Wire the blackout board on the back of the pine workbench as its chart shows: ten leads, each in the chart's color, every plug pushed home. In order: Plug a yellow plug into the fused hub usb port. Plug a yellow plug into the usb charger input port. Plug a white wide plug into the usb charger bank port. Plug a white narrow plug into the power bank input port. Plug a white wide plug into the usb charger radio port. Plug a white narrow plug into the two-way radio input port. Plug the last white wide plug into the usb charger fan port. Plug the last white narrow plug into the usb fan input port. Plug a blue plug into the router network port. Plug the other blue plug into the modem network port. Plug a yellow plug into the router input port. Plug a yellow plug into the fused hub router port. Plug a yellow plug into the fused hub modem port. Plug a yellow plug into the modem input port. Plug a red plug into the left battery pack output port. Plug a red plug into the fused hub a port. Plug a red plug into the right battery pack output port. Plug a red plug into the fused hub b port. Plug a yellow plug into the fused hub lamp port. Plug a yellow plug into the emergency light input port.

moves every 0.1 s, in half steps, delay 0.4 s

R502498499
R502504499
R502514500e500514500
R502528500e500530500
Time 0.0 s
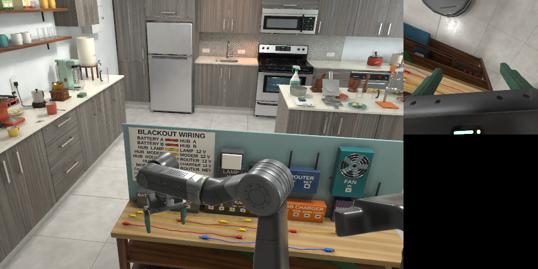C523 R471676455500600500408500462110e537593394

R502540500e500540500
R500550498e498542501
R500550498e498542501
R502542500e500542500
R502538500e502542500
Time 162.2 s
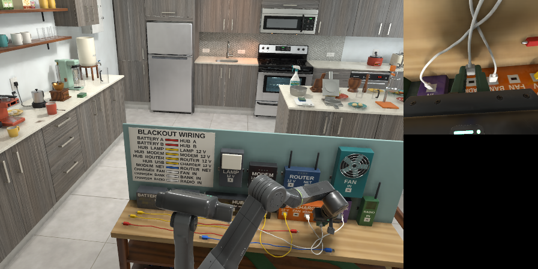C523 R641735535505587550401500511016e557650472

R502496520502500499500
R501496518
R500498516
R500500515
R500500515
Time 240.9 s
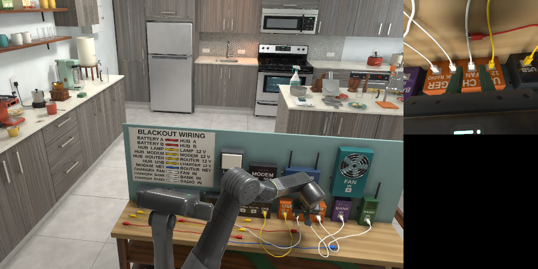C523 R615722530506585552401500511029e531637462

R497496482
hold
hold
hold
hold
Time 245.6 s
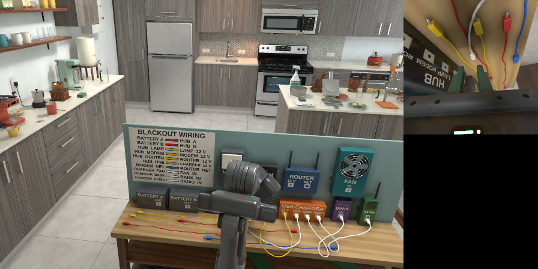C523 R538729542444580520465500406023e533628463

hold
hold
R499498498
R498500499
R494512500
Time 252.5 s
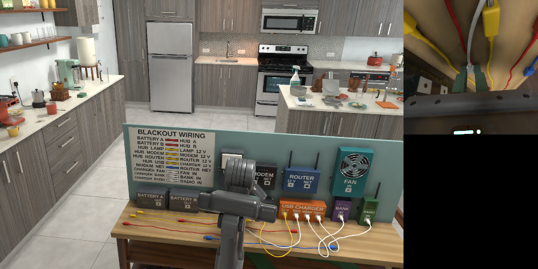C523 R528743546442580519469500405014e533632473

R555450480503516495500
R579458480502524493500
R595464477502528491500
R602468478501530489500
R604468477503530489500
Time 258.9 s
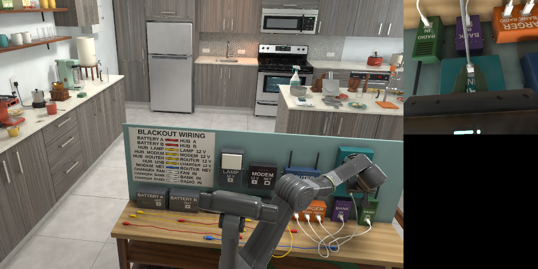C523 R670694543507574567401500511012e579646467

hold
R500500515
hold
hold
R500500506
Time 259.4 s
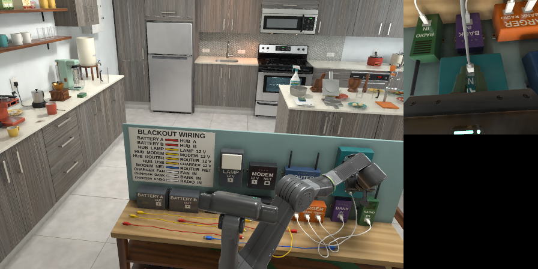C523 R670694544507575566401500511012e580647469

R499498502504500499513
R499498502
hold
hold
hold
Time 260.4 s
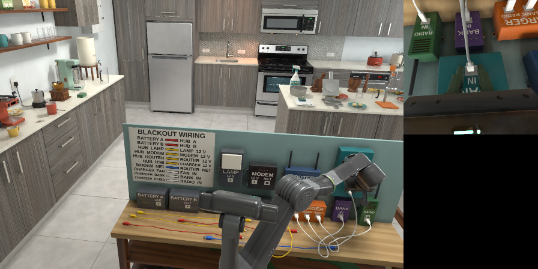C523 R670695545507574567401500511025e580647469

hold
hold
R498498499500500500475
hold
hold
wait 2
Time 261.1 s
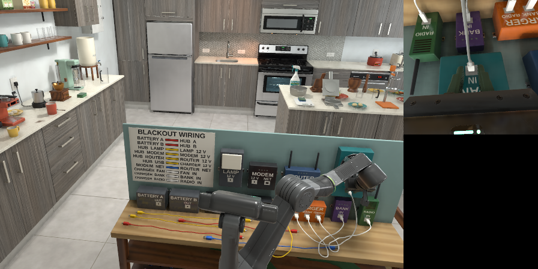C523 R671694544507574567401500511025e580647468

hold
R499500502
R499502511
R499502513
hold
R501502512
hold
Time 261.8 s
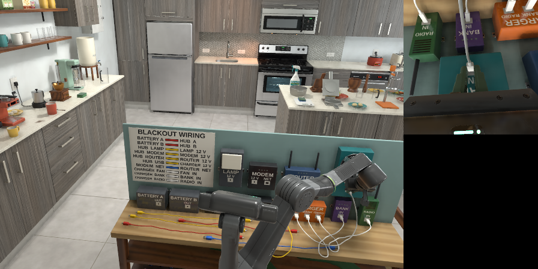C523 R671694544507574567401500510012e580647468

hold
R500500506
R498500501504502499513
hold
hold
hold
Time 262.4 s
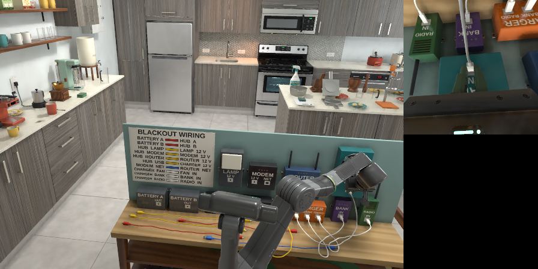C523 R671694544506575566401499510012e581648469

hold
hold
R497496497
hold
hold
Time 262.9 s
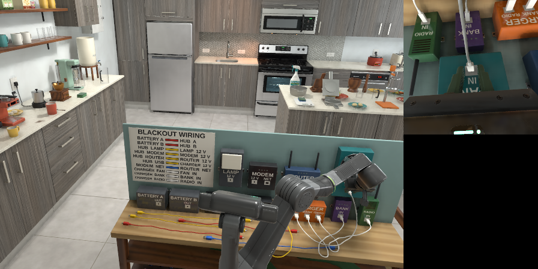C523 R671695545507574567401499511025e580647468

hold
hold
hold
R498498501
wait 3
R497498497494500500500
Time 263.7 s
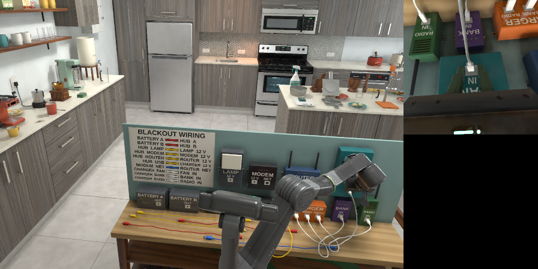C523 R671694545507574567401499511025e580647468

R496500495485500500500
R495502491478500502500
R497504488474500503500
R497504490478500502500
R496502493484502500500
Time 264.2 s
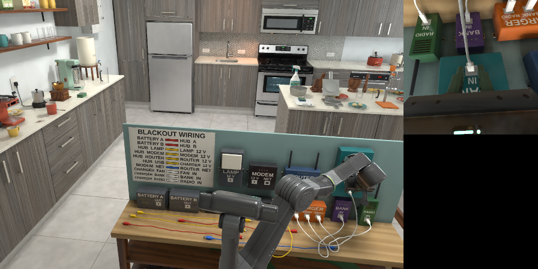C523 R670695545507577564401500511025e580648470

hold
hold
hold
R499498498500498500475
hold
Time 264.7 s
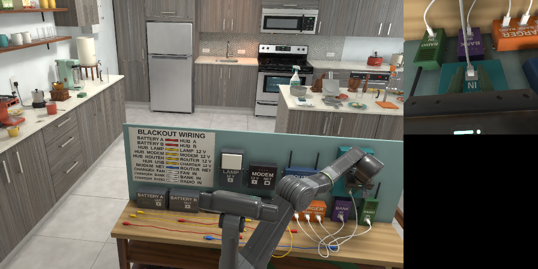C523 R670696543506587550401500512025e582651474

hold
hold
hold
hold
R498498501
R498498507
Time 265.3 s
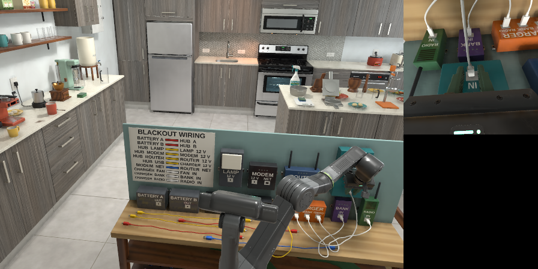C523 R670696543506587550401500511017e582651474

R499498513
R500500516
R501500518
hold
hold
hold
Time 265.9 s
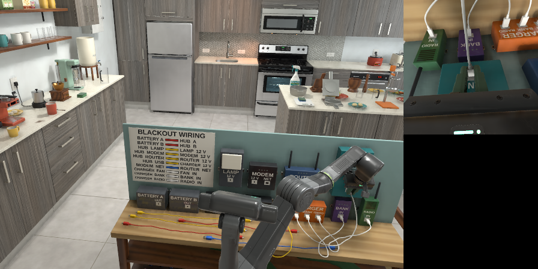C523 R670696543505587548401500511012e583652475

R500500506
R499498502503500497513
hold
R499498502502500499500
hold
hold
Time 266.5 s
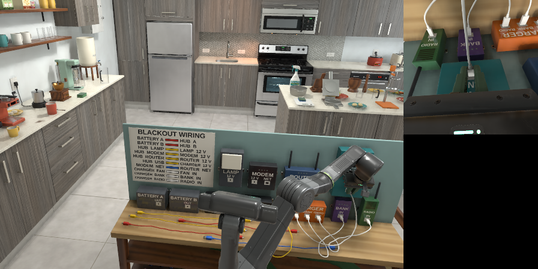C523 R670696543505587549401500511012e583652475

hold
hold
hold
R498486492
R496474485
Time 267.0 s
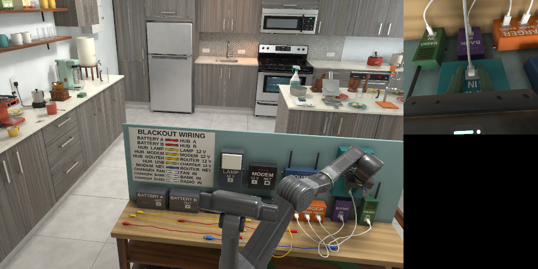C523 R671696544506587549401500511025e583652475

R487462475500498500500
R473458470500494500500
R448472471500488500500
R423494476500480500500
R403512481500474500500
R394522484500470500500
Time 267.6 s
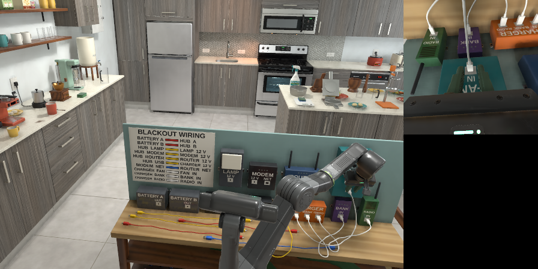C523 R668689540505587549400500509025e581649472

R390526485500468500500
R388528486500468500500
R390528485500468500500
R390528487498468501500
R390528485498470501500
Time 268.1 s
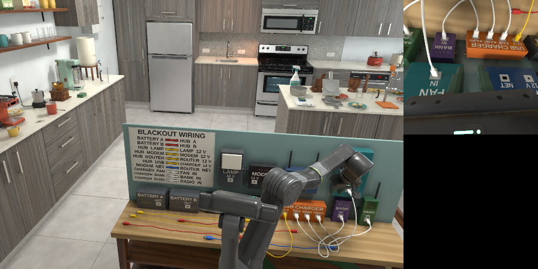C523 R646692535494587550401501488025e567639465

R390528485501470502500
R389526483501468502500
R392528485500468500500
R390528485498468501500
R390528485498468501500
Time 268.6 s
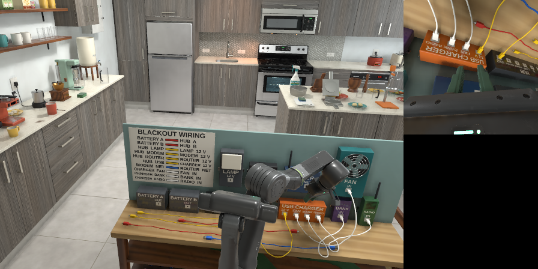C523 R614701531479587546409501458025e549629456

R392528485500468500500
R391528483500470500500
R391528483501470502500
R392528485501468502500
R394528484500468500500
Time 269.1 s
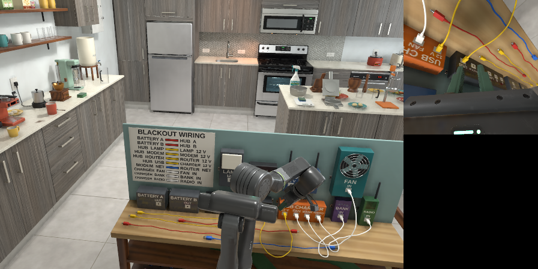C523 R585709527467587537426501433025e537626449

R394528484498468501500
R394528484498470501500
R394528484501470502500
R393528482501468502500
R396530484500468500500
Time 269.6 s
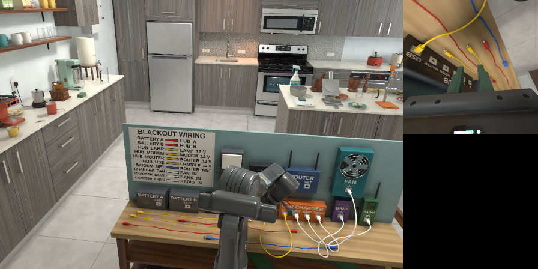C523 R559716523459587528446501416025e529624444

R401532486500470500500
R409534486501474502500
R424538488501476502500
R439538490500478500500
R457528493500484500500
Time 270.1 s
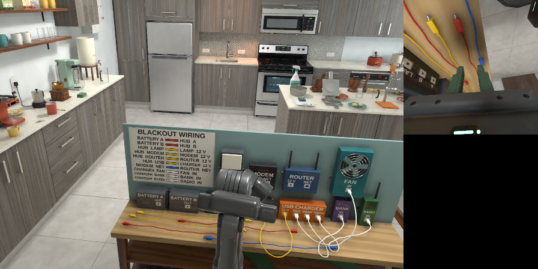C523 R528725519452587513475500403025e524624439

R472518495500492500500
R487508497501496502500
hold
R500500500500500500500
hold
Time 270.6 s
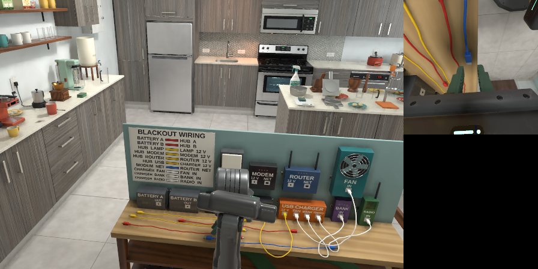C523 R514733516451587505491500400025e523624442

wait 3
R502500499
R504500501
R502500501
hold
hold
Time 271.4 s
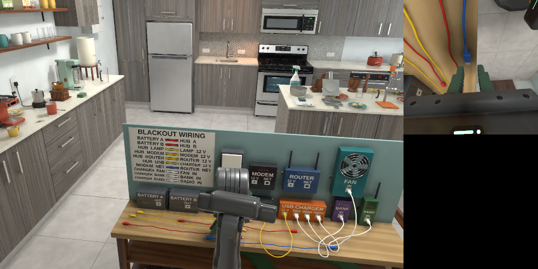C523 R513734516450587504492500400025e523624443

R494512502
R489526505500502500500
R487536506
R489538505500502500500
R493530504500502500500
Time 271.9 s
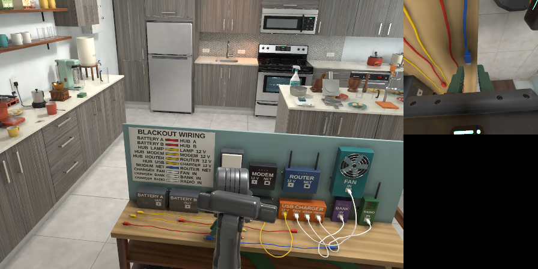C523 R513734516450587504492500400025e523624444

R496518501
R499508498
hold
hold
R500500500500500500475
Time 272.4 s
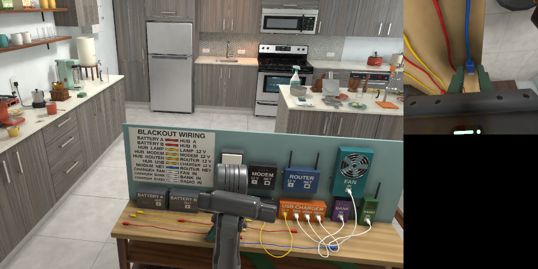C523 R510743518450587505490500400025e523625451

hold
hold
hold
hold
hold
R499488498
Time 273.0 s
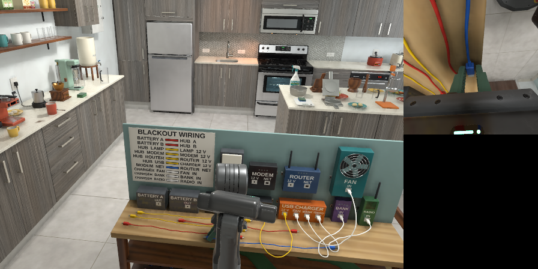C523 R510743518450587505490500400014e524625452

R498476499
R490460501
R478450502
R455456504
R431470507
R410484511500500500500
R397494512
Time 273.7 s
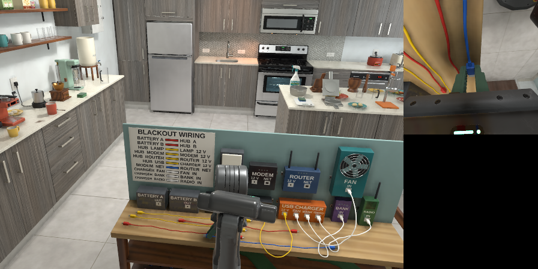C523 R509737518450587505490500400014e523624445

R392498514500502500500
R392498514500502500500
R391496512
R393496511500500500500
R392498514
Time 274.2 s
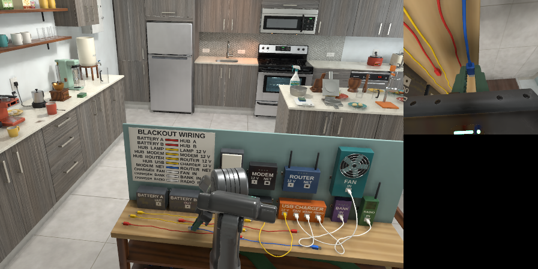C523 R490732520451587505490500400014e521624443

R392498514500502500500
R396502515
R400506515500500500500
R407516518
R416526519
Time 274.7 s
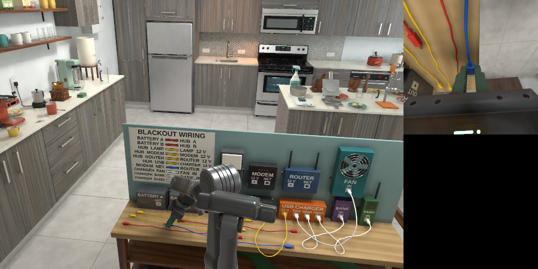C523 R458731524452588505489500401014e512626450

R430532518
R442534514
R455532510
R466530505
R478520502
